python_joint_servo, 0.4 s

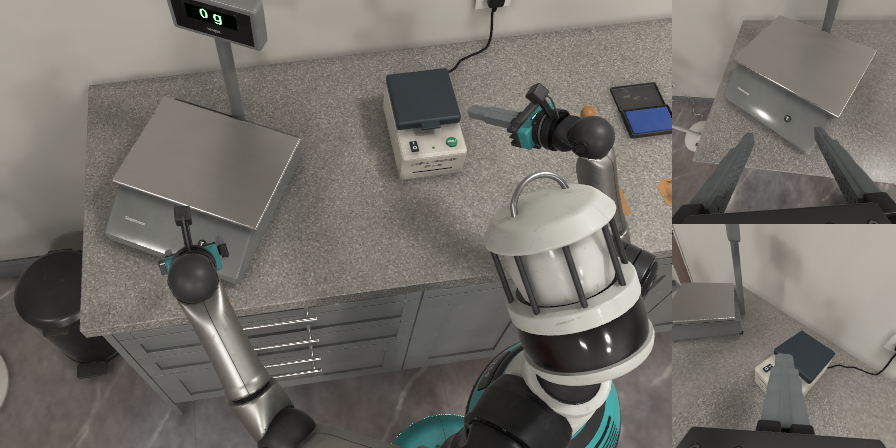R joints -8 28 55 138 55 -87 172, 349 -415 263, 88 -8 -47, -7 -100 4, 0. L joints 54 14 -23 79 -140 86 -10, 605 82 202, 51 -36 -78, -57 -82 0, 78. Torso joints 366. Camera 93 346 1250, 29 -38 -88, -80 -60 -1
right.servo_j([-0.143, 0.489, 0.962, 2.411, 0.963, -1.514, 3.005])
right.gripper.move(0.000)
left.servo_j([0.934, 0.252, -0.402, 1.379, -2.438, 1.500, -0.175])
left.gripper.move(0.078)
torso.move(0.366)

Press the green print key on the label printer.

right.servo_j([0.116, 0.302, 0.811, 2.428, 0.543, -1.839, 3.013])
left.servo_j([0.934, 0.253, -0.401, 1.381, -2.435, 1.504, -0.175])
left.gripper.move(0.080)
